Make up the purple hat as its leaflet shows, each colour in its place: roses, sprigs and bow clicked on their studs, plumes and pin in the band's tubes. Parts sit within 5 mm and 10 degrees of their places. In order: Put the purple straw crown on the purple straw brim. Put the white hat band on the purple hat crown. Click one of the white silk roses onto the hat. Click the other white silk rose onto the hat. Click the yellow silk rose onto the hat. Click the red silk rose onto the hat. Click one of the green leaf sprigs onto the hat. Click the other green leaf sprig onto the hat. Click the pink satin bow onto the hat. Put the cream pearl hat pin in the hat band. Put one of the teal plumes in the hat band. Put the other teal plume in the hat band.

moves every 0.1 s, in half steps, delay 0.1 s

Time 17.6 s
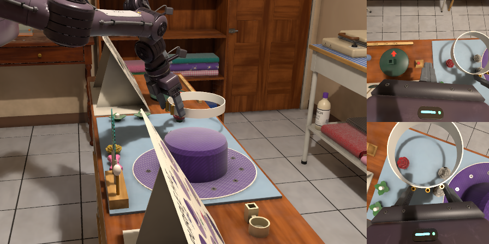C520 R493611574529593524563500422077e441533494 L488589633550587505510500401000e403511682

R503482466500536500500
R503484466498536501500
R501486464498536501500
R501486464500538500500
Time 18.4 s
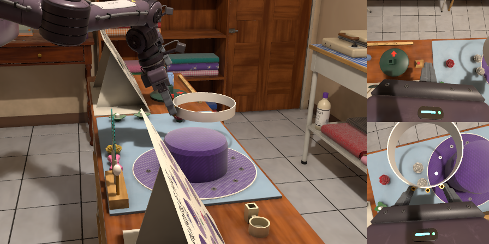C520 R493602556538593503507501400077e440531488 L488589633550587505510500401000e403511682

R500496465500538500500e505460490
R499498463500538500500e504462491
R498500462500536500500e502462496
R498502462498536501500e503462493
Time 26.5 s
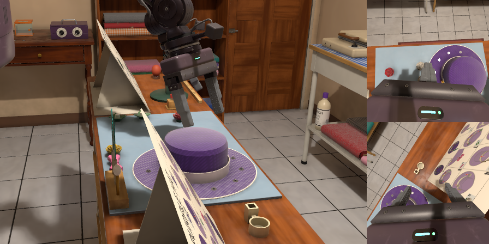C520 R511574461530592476437501422089e457482422 L512589560550587504508500400000e429510609

hold
hold
hold
hold
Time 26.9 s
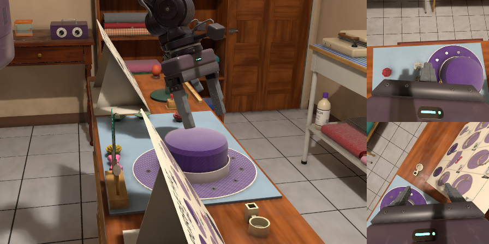C520 R512574460530592476437500422089e457482420 L512589559550587504508500400000e430510607

hold
hold
hold
hold
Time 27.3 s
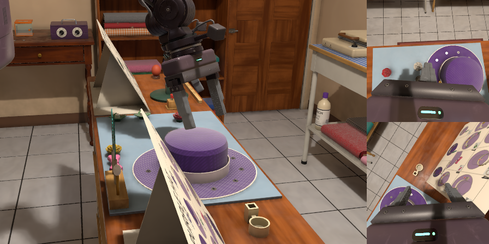C520 R512574459530592476437500422089e457482420 L512589558550587504508500400000e430510607

hold
L503516505499498505540
L502530511498496513540
L500546519498492520540
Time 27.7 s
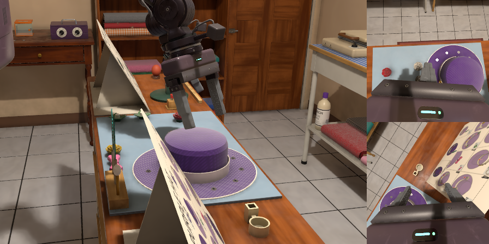C520 R512574460530592476437500422089e457482420 L512590559548587504509500400000e430511607

L499560526497490525540
L497570530494490529540
L497572530495488531540
L498572527496488528526
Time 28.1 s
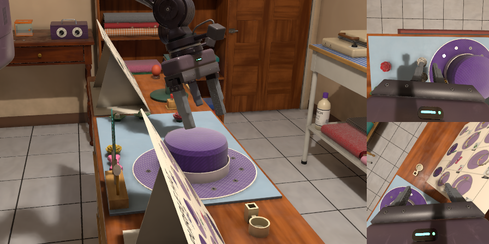C520 R512574460530592476437500422089e457482420 L511602564531595504516499401030e436513603

L497570523496492524500
L499556514498496515500
L501538506
L503520501
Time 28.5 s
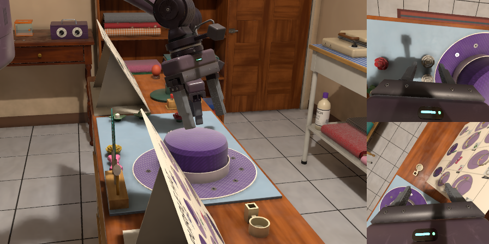C520 R512574460530592476437500422089e457482420 L511616569514599503522500402056e443518597

L502508499500498500500
hold
L503504501500500500500
L503506501
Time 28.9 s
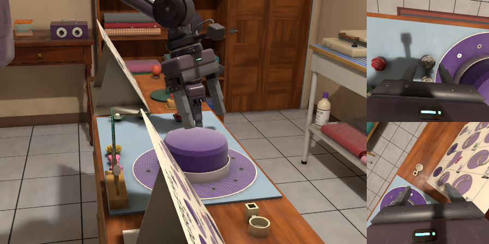C520 R512574460530592476437500422089e457482420 L511618569513599503523500403056e444519596

L503514501
L503524501
L504530500e500504500
L504532500e502504499
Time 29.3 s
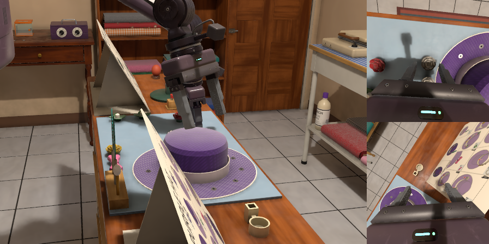C520 R512574460530592476437500422089e457482420 L511621569513599503523500403056e444520596

L504528500e498504501
L503522501500500500474
L503514501
hold
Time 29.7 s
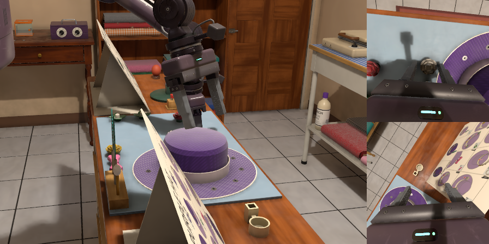C520 R512574460530592476437500422089e457482420 L511626569513599503523500403056e445522594

L503506501
hold
hold
hold
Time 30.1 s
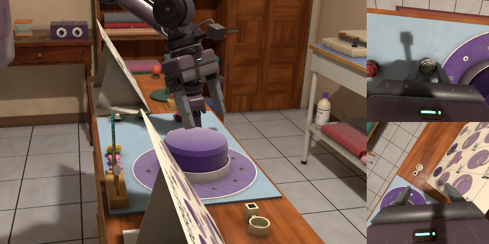C520 R512574460530592476437500422089e457482420 L511627569514599503523500403042e445522594

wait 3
L503504498
hold
L503504498
hold
hold
L503488498
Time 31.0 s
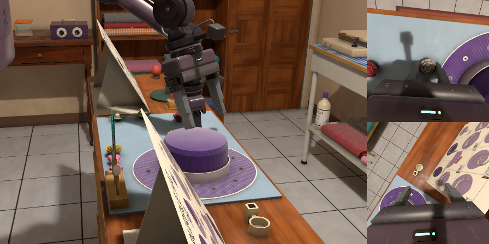C520 R512574460530592476437500422089e457482420 L511627569513599503523500403041e446522594

L506474494
L516468476500492500500
L528472455501484502500
L541478433501478502500
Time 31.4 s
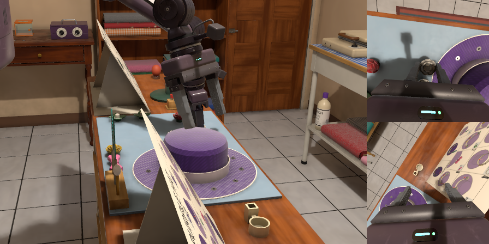C520 R512574460530592476437500422089e457482420 L513621565514599504527500404041e446520594

L546486422500476500500
L543496429500476500500
L536506440500480500500
L524518462500488500500
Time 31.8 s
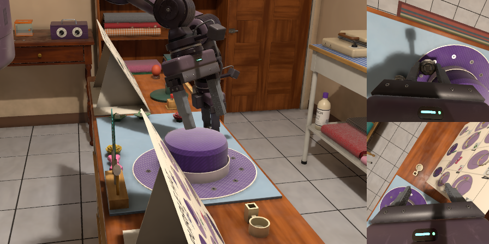C520 R512574459530592476437500422089e457482420 L522618550512599506543500410041e456521581

L512526486
L505520497500498500500
hold
hold
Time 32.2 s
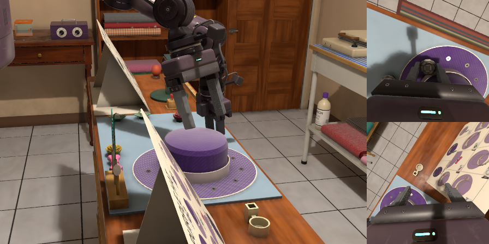C520 R512574460530592476437500422089e457482419 L524621546512599507547500412041e459524574

hold
L501512502
L501522502
L501524502
L503520501
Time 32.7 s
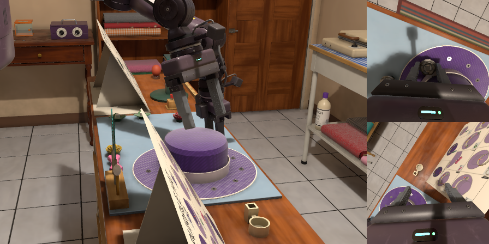C520 R512574459530592476437500422089e457482419 L523623546512599507547500412041e459525574

L503516501
L503514498
L504514500
L503516501
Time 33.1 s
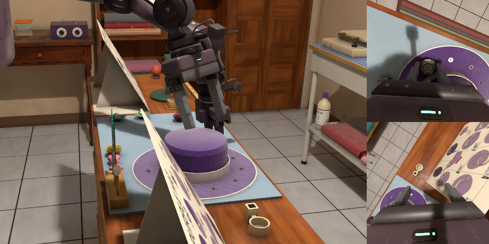C520 R512574459530592476437500422089e457482420 L523626546512599507547500412041e459527573

L503520501
L503524501
hold
hold
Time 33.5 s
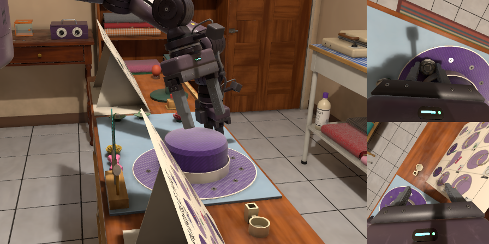C520 R511574459530592476437501422089e457482420 L523626546512599507547500412041e459527573

L503514501
L503506501
L503500501
L503496501
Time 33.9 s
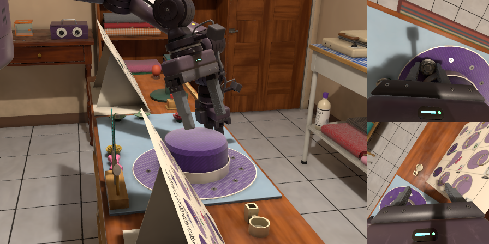C520 R512574459530592476437500422089e457482420 L523626546512599507547501412041e459527573

L502496499
L502498499
hold
hold
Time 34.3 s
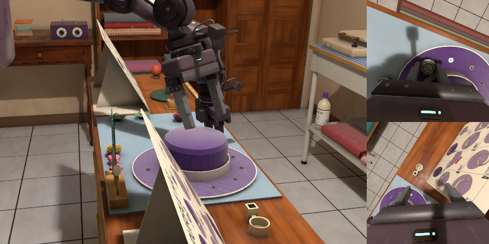C520 R512574459530592476437500422089e457482419 L523625546512599507547500412041e459526574

L504508500
L502512499498500501510
L502510499
L503506501
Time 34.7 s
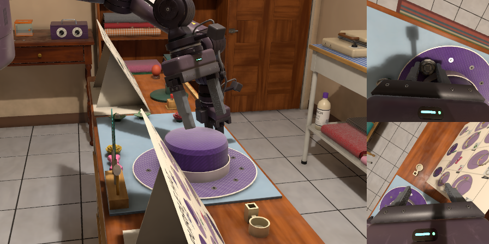C520 R512574459530592476437500422089e457482419 L524626546512599507547500412041e459527573

hold
hold
L503506501
L503504501500500500500
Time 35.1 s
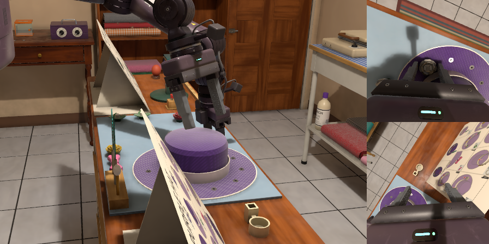C520 R512574459530592476437500422089e457482419 L523626546512599507547500412051e459527573

L503504501
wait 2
R502496496498498497500 L502486499
R501486490496494493500 L501470502500502500506
R500474481493488488500 L497462511500510500500
